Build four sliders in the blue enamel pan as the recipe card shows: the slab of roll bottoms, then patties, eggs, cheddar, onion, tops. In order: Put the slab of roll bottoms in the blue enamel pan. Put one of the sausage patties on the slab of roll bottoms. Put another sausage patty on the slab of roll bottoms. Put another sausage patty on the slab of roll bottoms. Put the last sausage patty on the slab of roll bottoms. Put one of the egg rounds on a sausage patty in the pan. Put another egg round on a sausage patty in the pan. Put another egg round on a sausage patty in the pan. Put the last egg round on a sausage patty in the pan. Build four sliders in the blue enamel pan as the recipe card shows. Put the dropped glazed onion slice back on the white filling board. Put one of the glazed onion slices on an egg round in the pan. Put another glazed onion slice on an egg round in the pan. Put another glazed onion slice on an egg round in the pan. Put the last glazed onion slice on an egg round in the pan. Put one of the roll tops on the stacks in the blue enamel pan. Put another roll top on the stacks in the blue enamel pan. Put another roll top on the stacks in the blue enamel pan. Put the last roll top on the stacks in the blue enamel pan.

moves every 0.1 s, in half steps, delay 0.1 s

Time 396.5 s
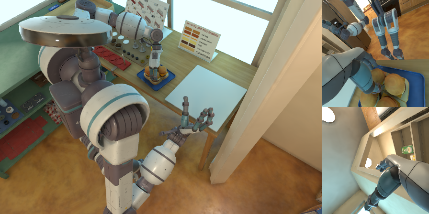C557 R530687374515419556554459426119t521486652i530630654m506630654e444761279 L477768497500600499505501600065t521485653i534399654m509399655e380677538

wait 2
L500484500
L500466500e495480503
L499450502e491472504
L497440505t500501500i500499500
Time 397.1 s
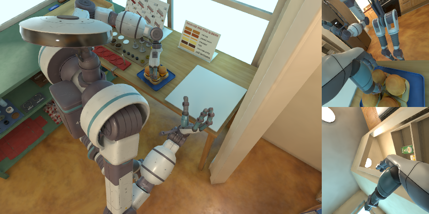C557 R530687374515419556554459426119t521486652i530630654m506630654e444761279 L477765497500600499505501600065t521485653i534399654m509399654e379675539

L495432517t500504500i500496500m500496500
L493426533t500501500i500499500m500499500
L490422547t500504500i500497500m500496500e477466500
L488420553t500501500i500499500m500499500
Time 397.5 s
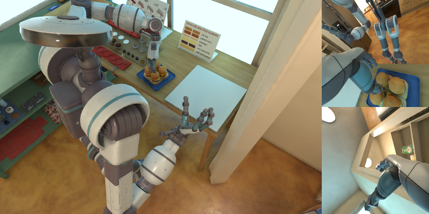C557 R530687374515419556554459426119t521486652i530630654m506630654e444761279 L476750501500600500505500600070t521487653i534397654m509397654e375670539

L487416557t500505500i500495500m500495500
L487418557t500501500i500499500m500499500
L488422555t500504500i500496500m500496500e486472498
L489430551t500502500i500499500m500499500e490472499
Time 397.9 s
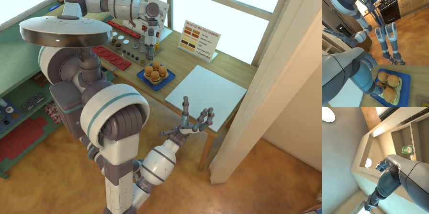C557 R530687374515419556554459426119t521486652i530630654m506630654e444761279 L474733512501600499505501600076t521490653i534394654m510393654e370664538

L492448537t500505500i500495500m500495500
L494468523t500507500i500493500m500493500
L497484512t500510500i500490500m500490500
Lt500511500i500489500m499489500
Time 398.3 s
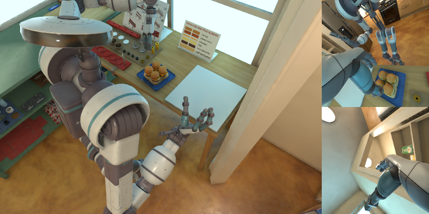C557 R530687374515419556554459426119t521486652i530630654m506630654e444761279 L471721521500600499505501600085t521495654i534389654m510389655e368660538

Lt500511500i499493501m499489500
Lt500511499i500493501m500489500
Lt500508498i500494500m500491500
Li500494499
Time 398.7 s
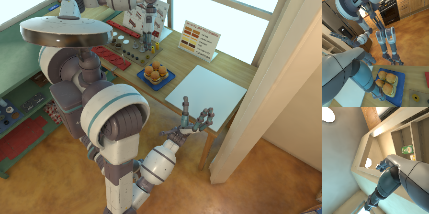C557 R530687374515419556554459426119t521486652i530630654m506630654e444761279 L471720521500600499505501600113t521509653i533377655m509375655e368659538

Li500496499
hold
hold
hold
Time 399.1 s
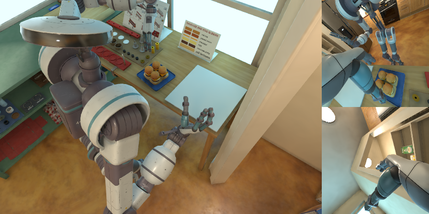C557 R530687374515419556554459426119t521486652i530630654m506630654e444761279 L471720521500600499505501600119t521513652i534371654m509370655e368659538

hold
hold
hold
hold
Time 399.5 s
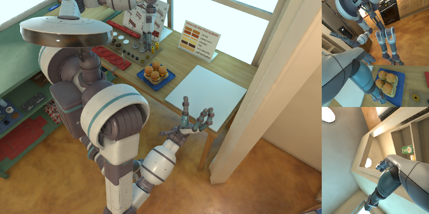C557 R530687374515419556554459426119t521486652i530630654m506630654e444761279 L471720521500600499505501600119t521514652i534370654m509370655e368659538

hold
hold
hold
hold
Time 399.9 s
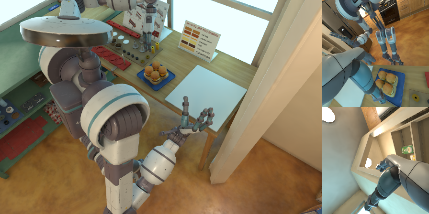C557 R530687374515419556554459426119t521486652i530630654m506630654e444761279 L471720521500600499505501600119t521514652i534370654m509370655e368659538

done
